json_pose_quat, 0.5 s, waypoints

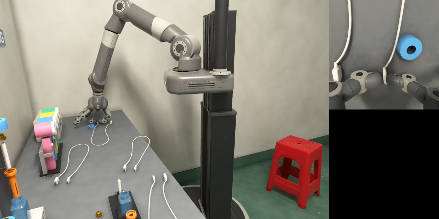R 565 -223 13, 14 -15 -98, 98 16 12, 5, tips 0 -15 158, 30 125 157, 0 13 160, -30 125 157. Base. Camera 234 1105 462, -6 -96 -28, -100 7 -4
{"arm": {"position": [0.565, -0.223, 0.013], "rotation": [0.104, 0.649, 0.753, -0.010], "gripper": 0.005, "thumb": [0.000, -0.015, 0.158], "index": [0.030, 0.125, 0.157], "middle": [0.000, 0.013, 0.160], "ring": [-0.030, 0.125, 0.157]}, "base": [0.000, 0.000, 0.000]}

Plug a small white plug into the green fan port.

{"arm": {"position": [0.556, -0.226, 0.010], "rotation": [0.105, 0.650, 0.753, -0.010], "gripper": 0.006, "thumb": [0.000, -0.016, 0.159], "middle": [0.000, 0.013, 0.161]}}
